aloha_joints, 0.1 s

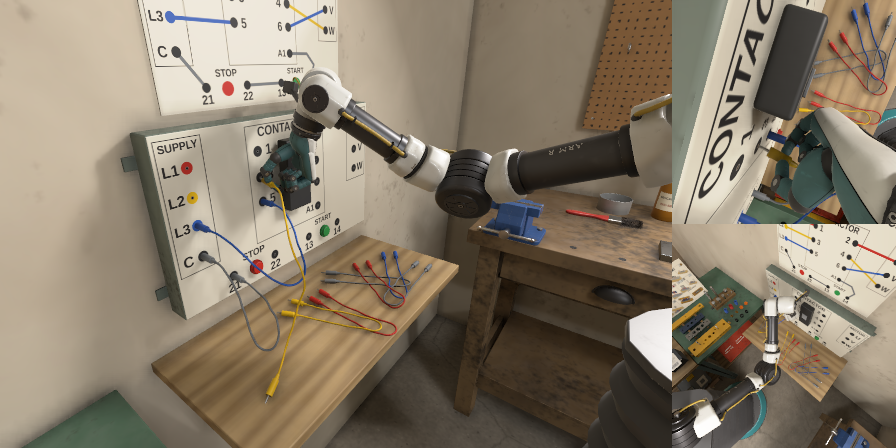R joints 41 50 80 39 -102 143, 528 -598 318, 80 14 -58, -47 -45 -76, 1, tips 18 35 106, 18 56 108, 6 45 62, -10 43 56, -22 42 51. Torso joints 448. Base. Camera 504 130 549, -15 -90 -41, -99 17 -2
[0.717, 0.878, 1.396, 0.675, -1.774, 2.499, 0.01, 0.018, 0.035, 0.106, 0.018, 0.056, 0.108, 0.006, 0.045, 0.062, -0.010, 0.043, 0.056, -0.022, 0.042, 0.051, 0.448, 0.000, 0.000, 0.000]

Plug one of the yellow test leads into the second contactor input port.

[0.700, 0.888, 1.420, 0.691, -1.778, 2.516, 0.00, 0.019, 0.042, 0.103, 0.020, 0.048, 0.103, 0.006, 0.044, 0.063, -0.010, 0.043, 0.056, -0.021, 0.041, 0.052, 0.448, 0.000, 0.000, 0.000]
